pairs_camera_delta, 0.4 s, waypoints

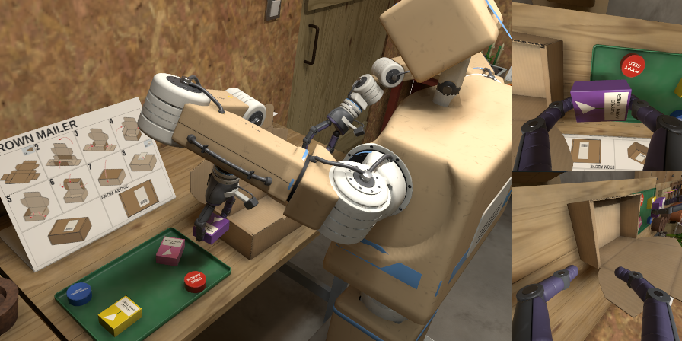R 157 -53 1311, -67 74 2, -51 -45 -73, 50, tips 0 -34 146, 0 33 147. L -97 125 1058, -23 76 60, -53 42 -74, 64, tips 0 46 146, 0 -35 146. Base. Camera 1603, 8 -84 -54

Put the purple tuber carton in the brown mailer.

R: position x=+0 y=+0 z=+0 rotation rx=+0.0 ry=-0.1 rz=+0.2 grip=+1 index index_x=+0 index_y=+1 index_z=+0 | L: position x=+103 y=-51 z=+80 rotation rx=-1.0 ry=+8.4 rz=+4.7 grip=-15 thumb thumb_x=+0 thumb_y=-10 thumb_z=-1 index index_x=+0 index_y=+16 index_z=-3 | base forward=+0 left=+0 turn_left=+0.0
